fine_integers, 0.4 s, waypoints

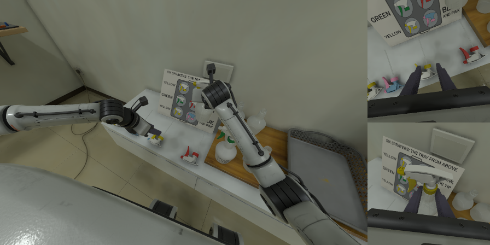R 633 79 637, 76 18 -62, 23 -97 0, 37. L 457 283 519, 48 -13 -86, -37 -93 -6, 44. Base. Camera 145 25 996, 63 21 -74, 32 -95 0
63327,7889,63726,-27224,-3108,-13153,3679,45692,28258,51882,29399,-5929,8053,4416,0,0,0

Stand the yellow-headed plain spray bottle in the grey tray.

65801,-1948,69107,-27800,-1521,-13570,3072,45055,29510,46781,29109,-3668,9239,4416,0,1,-1
